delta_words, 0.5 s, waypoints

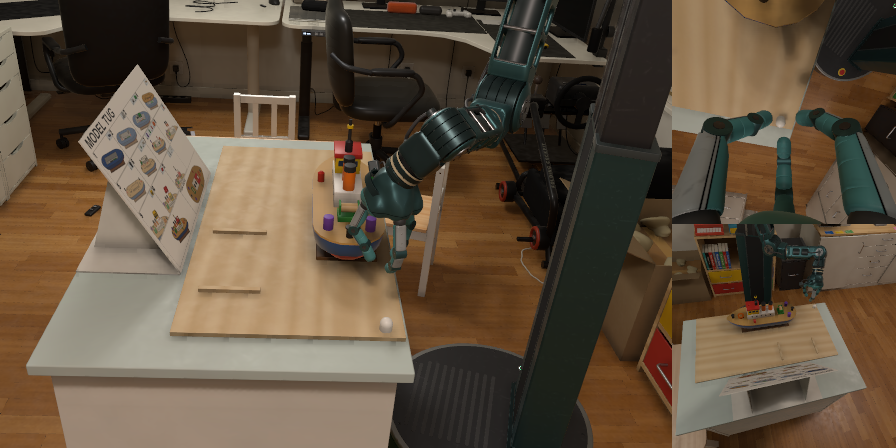R 118 594 913, 0 100 2, 97 0 -25, 33, tips 0 -25 152, 22 12 153, -22 12 152. Base. Camera 716, 3 51 86, 100 -6 0

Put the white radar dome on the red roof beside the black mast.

R right 10 down 54 near 51 tipnear 1 ccw 4 close 1t500500500i500500500m500500500 B500500500
